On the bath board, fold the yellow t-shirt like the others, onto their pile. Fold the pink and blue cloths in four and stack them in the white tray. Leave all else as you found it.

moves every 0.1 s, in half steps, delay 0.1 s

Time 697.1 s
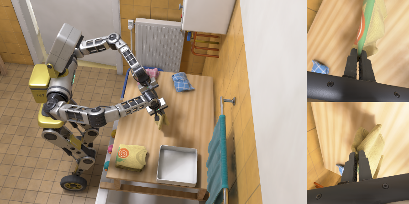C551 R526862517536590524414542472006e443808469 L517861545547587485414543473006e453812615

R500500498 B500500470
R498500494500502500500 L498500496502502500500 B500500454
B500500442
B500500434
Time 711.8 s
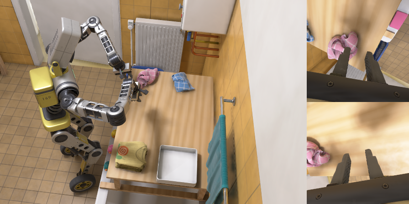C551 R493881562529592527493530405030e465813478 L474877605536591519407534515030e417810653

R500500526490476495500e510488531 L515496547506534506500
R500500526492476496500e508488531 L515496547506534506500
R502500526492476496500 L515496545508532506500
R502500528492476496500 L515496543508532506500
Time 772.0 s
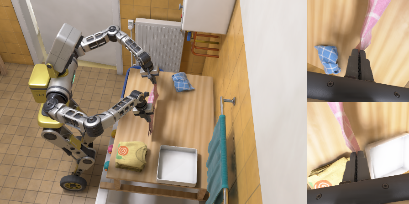C551 R508870509534594496593466489002e439813460 L517870583533594496406534511002e450817638

R516528499499500482500 L514530497497500482500
R502532500499500482500 L502534500497500482500
R488534501499500486500 L490534501499500486500
R480534503501500490500 L480532503499500490500
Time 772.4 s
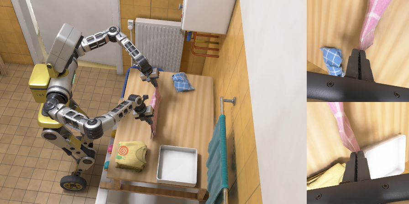C551 R509877509545589495589455490002e438816457 L517877583545589495411545510002e449819642

R478530501500500492500 L476530503498500494500
R472528502e493502490 L472528502498500494500
R468526504498500496500 L470526504e491498515
R468524504 L468526504500500496500e491500515
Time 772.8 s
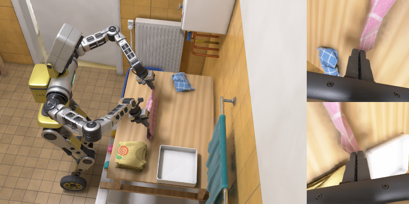C551 R503883510549587495587451490002e437817455 L511883583548587494413549510002e447821646

R468524502500500496500 L468522502
R470526502 L468526502500500498500
R470526502500500498500 L470526504500500498500
R470528502 L470528504500500498500
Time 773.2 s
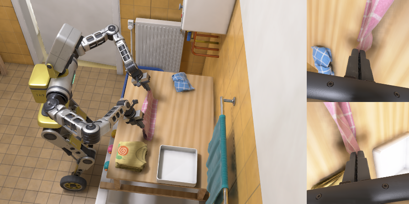C551 R496889510551586495585449490002e436820453 L505888584550586494414551510002e445823649

R470528502498500498500 L470528502500500498500
R470526502 L470526502500500498500
R470526504500500498500 L470526504498500498500
R470526504500500496500 L470528504498500498500
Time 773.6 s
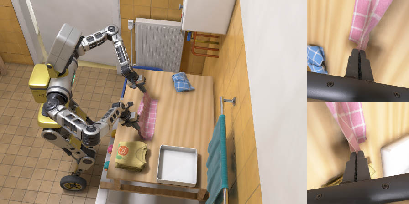C551 R489895511552585494585448490002e436822452 L497895585552585494415552509002e444825652

R470528502 L470528502500500498500
R470528502 L470526502
R470528502 L470528502500500498500
R470528504500500498500 L470530504
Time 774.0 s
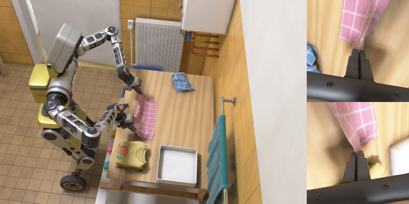C551 R483900512553585494584447490002e436826451 L492900586553585494416553509002e443829654

R470528502e504512504 L470528504
R470528502 L470526502
R470526504 L470526502500500498500
R470526504 L468528502
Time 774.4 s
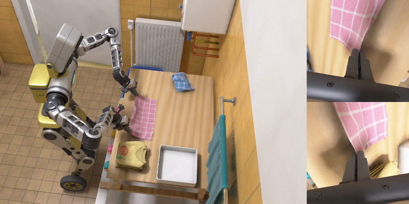C551 R477906513554584494584446490002e436829451 L485906586553584494416554509002e442833655

R468524504500500498500 L468526504
R468524502 L468524504e498510502
R468524502 L468522502
R472518502 L474518502
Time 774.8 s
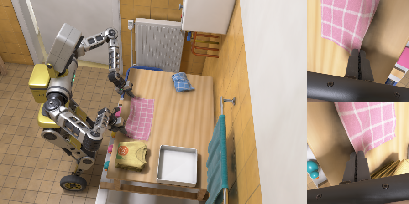C551 R470912513554584494583445490002e437834452 L478911587554584494416554509002e441836656

R480512503 L480512503
R490506501 L490506501
hold
R500500500
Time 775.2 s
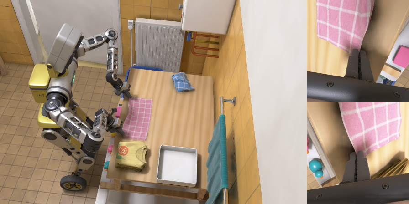C551 R467913514554584494583445490002e437835452 L476913587554584494416554509002e441837656

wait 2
R498500500498500498500 L498502502500500498500
R496502498498500496500 L498502504500500494500
R496502498498500496500 L496502504500500494500
R496502498500500496500 L496500504498500494500
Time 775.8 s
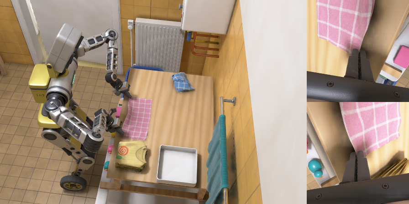C551 R467913513556583494582444491002e437836452 L475913588556583494418556510002e441838657

R498502498500500498500
hold
R500500500
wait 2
R500500500500500500516 L500500500500500500516
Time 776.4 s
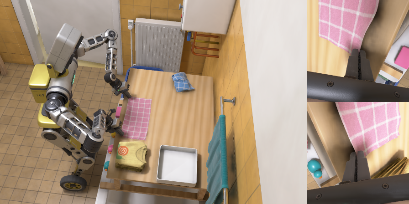C551 R466914513557582494582443491002e437836452 L475913588557582493419558509002e440839658

hold
hold
hold
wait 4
R492492502 L492494500
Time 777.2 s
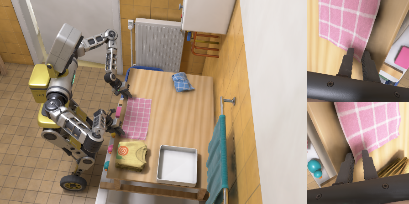C551 R466914513557582494582443491018e437836452 L475913588557582493419558509018e440839658

R482482501 L482484501
R474470502 L474470502502500500500
R474462502e500478498 L474462502502500502500
R480456503500500508500 L480458501501500510500
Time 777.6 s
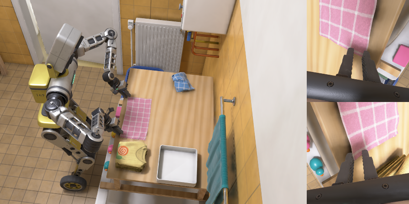C551 R462909514557582494582443491018e436834451 L471909589557582494419557510018e439836659

R488452501501500518500 L488454499503500520500
R492450502503500524500 L492452498503500524500
R494450504503500524500 L494450498503500524500
R496458504503500520500 L496458498503500520500
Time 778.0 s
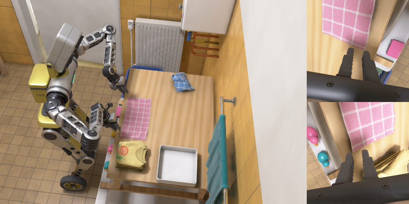C551 R459899514546589495588454490018e433825449 L468899588545589495412545511018e438827660

R498470502501500514500 L496468498501500514500
R500484500500500508500 L498484498500500508500
Le500488496
hold
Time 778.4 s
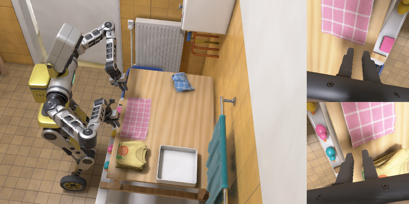C551 R459893515537593496592462490018e432822448 L467893588537593496408537511018e438824660

hold
hold
hold
R512500501502508502528 L502500500500494500528
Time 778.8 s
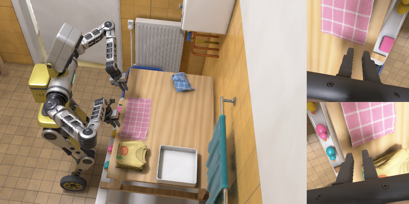C551 R459893515537593495592462490018e432822448 L468893588537593496408537511018e438823659

R524500503504516504500 L504500498498488502500
R538502508506522506500 L508500496494480504500
R547502511506528508500e521494525 L510500497492476504500
R551502511505532510500 L510502495492474504500
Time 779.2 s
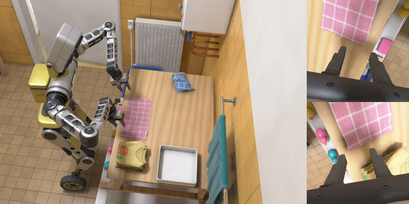C551 R467893516532594493591467474046e435822452 L469893587536593497407536497046e439824658

R551500513505532510500 L508502494492474506500
R547502515507532510500 L508502492492474506500
R545502515508532508500 L509502490492474504500
R545504515506532508500 L509502488492472504500
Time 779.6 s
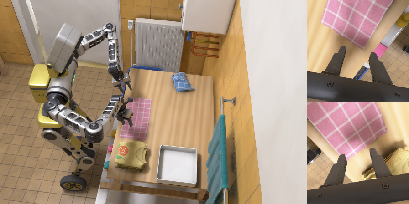C551 R477894519523597491584476452046e440822458 L471894586533594498408531477046e441825656

R543504517505532510500 L507502488492472506500
R541506516505532510500 L507502486492474506500
R539504518508532508500 L507504484492474504500
R535504518508532508500 L507504484494474504500
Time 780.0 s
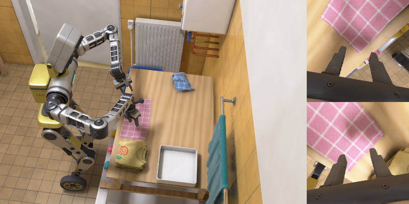C551 R487895523512599492570485430046e445825465 L472895583529596499415526455046e443827653

R533506520506532508500 L503504484494474506500
R533506520506532508500 L503504482492474506500e511500485
R531506522505532510500 L503504482492474504500
R529506522507532510500 L503504480492474504500
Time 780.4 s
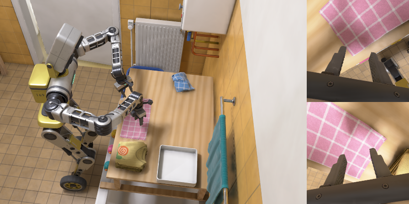C551 R493896526504600493554492416046e449827473 L473895579526596499423520440046e446827649

R525508522508532508500 L501506480492474504500
R523508521506532508500 L501506480492474504500
R521508523506532508500 L501506478492474504500
R519508525506530508500 L501506476492472504500
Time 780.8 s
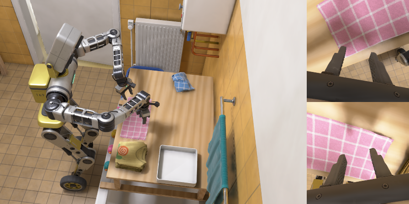C551 R499898532495600499530500404046e451831480 L473897574523597498438513423046e448829646

R518508527504528506500 L498506472492470504500
R516510533500526502500 L496508462492470504500
R514512537500524500500 L497512450492468502500
R514514539498522500500 L496516440492466500500
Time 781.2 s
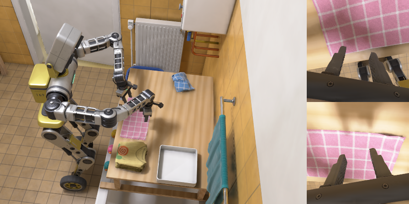C551 R502900538493600501513502401046e453833489 L473898567522598498455508411046e451832638

R514516539498522500500 L494520434492466500500e522514437
R512520537498522500500 L494524438492468502500
R510526531498522500500 L495530446492468502500
R507534520498520500500 L496538462492470500500
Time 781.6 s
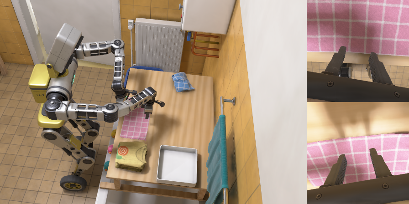C551 R504904545493600500496500400046e454837500 L471903554522598498478503403046e455836626

R503542510500516498500 L497546480494476500500
R502548504500510498500 L498550492
R500548500 L500548498498496500500
R500530500 L500530500
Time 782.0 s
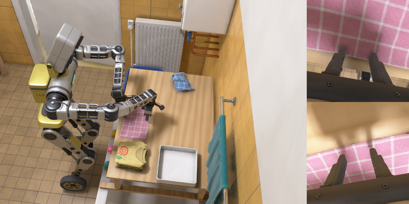C551 R505914547493600501488500401046e453842503 L471914551522598497489500401046e455843622

R500510500 L500510502500500500500
hold
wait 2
R500502500 L500502500
R500506500 L500506500
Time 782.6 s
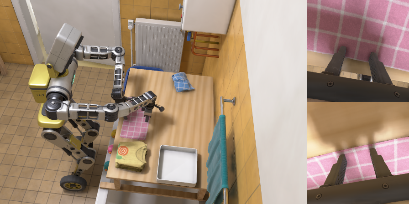C551 R505915547493600501488500401046e453843503 L471915551522598497489500401046e455844622

R500508500 L500508500
R500508500 L500508498
R500506500 L500508498
R500508500 L500508500
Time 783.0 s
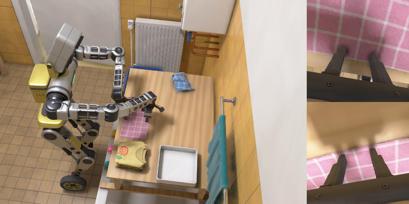C551 R505916547493600501488500401046e453844504 L471916551522597497489500401046e455844622

hold
R500508500
hold
R500510500
R500508500
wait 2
R500508500500500502492 L500508500500500500492
L500506500
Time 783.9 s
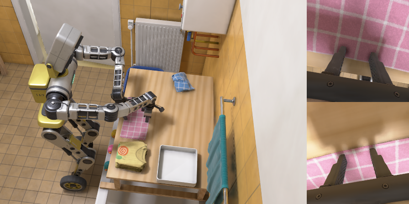C551 R505916547494600501489500401046e453844504 L471916551522597497489500401043e455844622

L500506502500500500492
R500508498500500500492 L500508502
L500508502500500502492
R500508498500500500492
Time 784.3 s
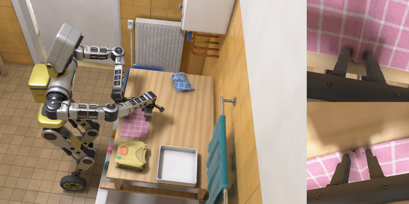C551 R505916547494600501489500401031e453844504 L471916551523597497489500401023e455845622

L500508500502500502492
R500508500500500502492
L502508502500500500494
R498508500500500502493
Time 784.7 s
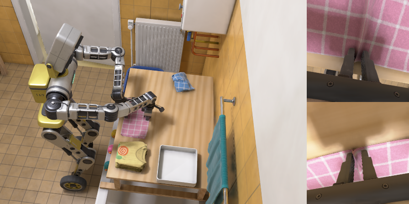C551 R505916547494600501488500401015e453844504 L471916551522598497489500401008e455845622

L502508502500500500497
R500510498500500500497
L500508502502500500497
R498508498500500502497
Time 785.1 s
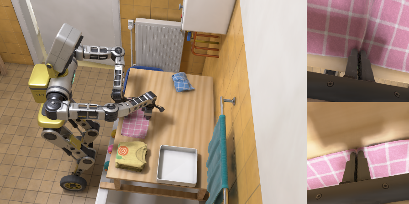C551 R505916547494600501489500401002e453844504 L471916551522597497489500401002e455845622

hold
hold
R500510498
hold
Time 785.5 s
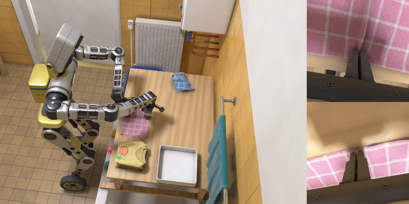C551 R505916547493600501488500401002e453844504 L471916551523597497489500401002e455844622

hold
L500510502
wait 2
R498508498
L500508502
R500510498
hold
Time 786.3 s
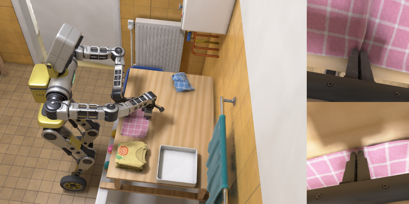C551 R505916547494600501488500401002e453844504 L471916551523597498489500401002e455844622

hold
hold
R500508498 L500510502
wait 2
R498500498500500500500 L500500502
R498488498 L500490502
R500472498502500500500 L502474502502500500500
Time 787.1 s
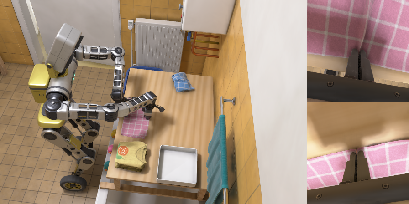C551 R505916547493600501488500401002e453843503 L471915551522597498489500401002e455844622

R500460500504500500500 L502460502
R500456500 L500458500504500500500
R500456498502500500500 L500458500
R500456500504500500500 L500458498504500500500
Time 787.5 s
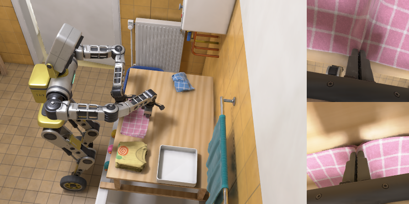C551 R505907547494600503489502401002e454838500 L471907551522597500489503401002e456839622

R498456500506500500500 L500458500504500500500
R500458500 L500458500506500500500
R500458500506500500500 L498456500506500500500
R498456500506500500500 L498456500506500500500
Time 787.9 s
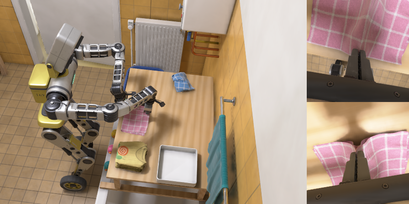C551 R505897547494600507489506401002e454834496 L471897551522597504489506401002e456834621

R498456498506500500500 L498456498506500498500
R498458500506498498500 L498458498506500498500
R500458500506500498500 L500458500506500500500
R498456500506500500500 L500458500506500500500
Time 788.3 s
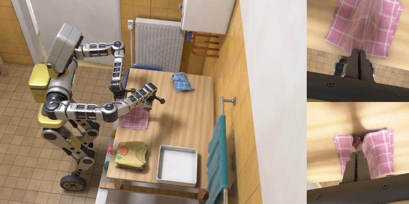C551 R504888547494599511489510401002e454829493 L471888551523597508489510401002e456829619

R500456498506500500500 L500456500506500500500
R500458498506504498500 L500456500506504498500
R498458498506508498500 L500458500506506498500
R498458496506510500500 L500458502506510498500
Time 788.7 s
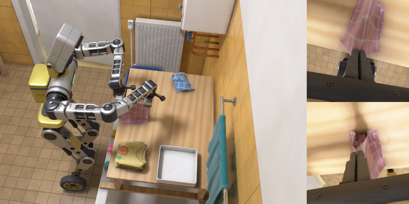C551 R504879546496599515486515402002e453825490 L471879551524596511487515402002e456823617

R498458494508512500500 L502458504506512498500
R498458492508514498500 L502458506508514498500
R499458490506514498500 L502458506508514498500
R499458490506514498500 L502458508508514498500
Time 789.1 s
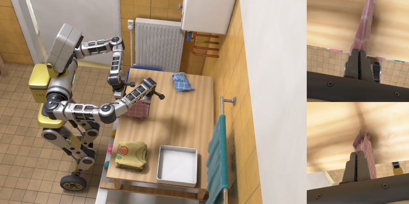C551 R504871545498598520478519404002e452821485 L471871552526596514479520404002e455818616

R497460490506512498500 L501460510506512498500
R499466490506510498500 L502466508504510500500e492470506
R498476492504508500500 L502476506504508500500e492470504
R500488496 L502488504e494480502
